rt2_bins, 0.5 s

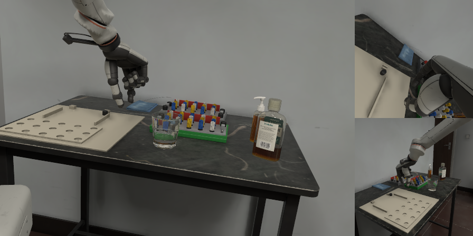R 747 -289 835, -4 -16 -99, 81 -58 6, 21, tips 22 36 177, 22 96 178, 9 61 105, -14 57 94, -30 55 84. Base. Camera -288 -203 1078, 93 -24 -27, -22 -97 9

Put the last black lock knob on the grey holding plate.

0 155 147 128 138 125 60 215 128 128 128 128 128 128 128 128 128 128 128 128 128 128 128 128 128 128
